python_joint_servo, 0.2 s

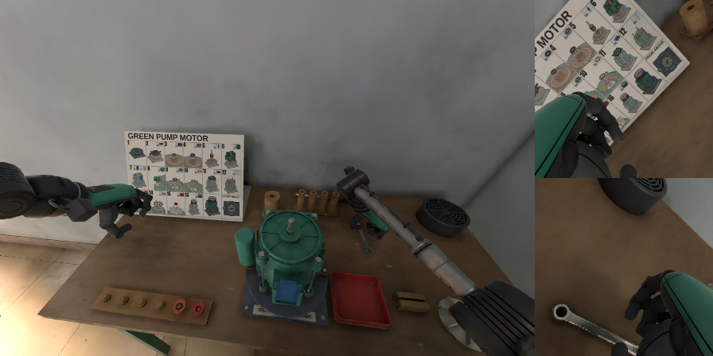R joints 49 21 -44 70 13 -110 115, 549 -255 23, -3 7 -100, -4 -100 -7, 14, tips 17 26 106, 17 68 108, 6 43 74, -10 40 67, -22 39 59. L joints 35 116 -45 134 81 -30 26, 388 349 195, 0 0 -100, -98 21 0, 15, tips 17 -26 106, 18 -68 108, 6 -44 74, -10 -40 66, -21 -39 59. Torso joints 261. Base. Camera 135 10 565, 77 9 -64, 11 -99 -1
right.servo_j([0.859, 0.371, -0.773, 1.220, 0.232, -1.927, 2.004])
right.gripper.move(0.014)
right.move_thumb(0.017, 0.026, 0.106)
right.move_index(0.017, 0.068, 0.108)
right.move_middle(0.006, 0.043, 0.074)
right.move_ring(-0.010, 0.040, 0.067)
right.move_little(-0.022, 0.039, 0.059)
left.servo_j([0.604, 2.020, -0.784, 2.335, 1.409, -0.517, 0.458])
left.gripper.move(0.015)
left.move_thumb(0.017, -0.026, 0.106)
left.move_index(0.018, -0.068, 0.108)
left.move_middle(0.006, -0.044, 0.074)
left.move_ring(-0.010, -0.040, 0.066)
left.move_little(-0.021, -0.039, 0.059)
torso.move(0.261)
base.move(0.000, 0.000, 0.000)

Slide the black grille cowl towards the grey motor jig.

right.servo_j([0.873, 0.381, -0.759, 1.260, 0.238, -1.976, 1.991])
right.move_thumb(0.017, 0.026, 0.107)
right.move_index(0.018, 0.068, 0.108)
right.move_little(-0.021, 0.039, 0.058)
left.move_thumb(0.017, -0.026, 0.107)
left.move_little(-0.021, -0.040, 0.059)
